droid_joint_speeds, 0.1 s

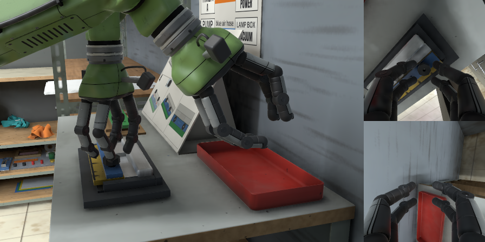R joints 20 -25 72 64 157 80 -40, 593 -391 1022, 64 -24 -73, -76 -4 -65, 30, tips 18 -23 147, 18 23 147, -18 23 147, -18 -23 147. L joints -47 7 65 25 139 121 -133, 424 -168 943, 0 0 -100, -74 -67 0, 29, tips 18 23 147, 18 -22 147, -18 -22 147, -18 22 147. Torso joints 786. Base. Camera 330 -816 1155, 32 91 -25, 94 -33 -2

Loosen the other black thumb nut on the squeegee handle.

[0.00, 0.00, 0.00, 0.00, 0.00, 0.00, 0.00, 0.76, 0.000, 0.000, 0.000, 0.000, 0.000, 0.000, 0.000, 0.000, 0.000, 0.000, 0.000, 0.000, -0.03, -0.02, -0.06, 0.06, -0.01, -0.09, 0.17, 0.77, 0.000, 0.000, 0.000, 0.000, 0.000, 0.000, 0.000, 0.000, 0.000, 0.000, 0.000, 0.000, 0.000, 0.000, 0.000, 0.00]
